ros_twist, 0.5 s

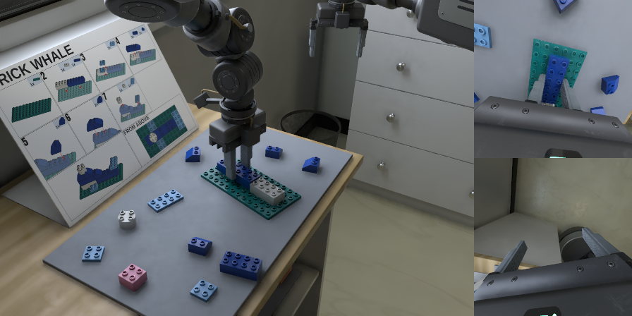R 619 -204 125, 0 0 -100, -59 -81 0, 110. L 439 230 38, 0 -1 -100, 16 -99 1, 30. Base. Camera -245 713 637, 68 -47 -56, -57 -82 0

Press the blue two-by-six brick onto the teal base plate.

right_twist: {linear: {x: 0.000, y: 0.000, z: 0.000}, angular: {x: 0.00, y: 0.00, z: 0.00}}
right_gripper: {position: 0.110}
left_twist: {linear: {x: 0.001, y: 0.000, z: -0.023}, angular: {x: 0.00, y: 0.00, z: 0.00}}
left_gripper: {position: 0.000}
cmd_vel: {linear: {x: 0.000, y: 0.000}, angular: {z: 0.000}}
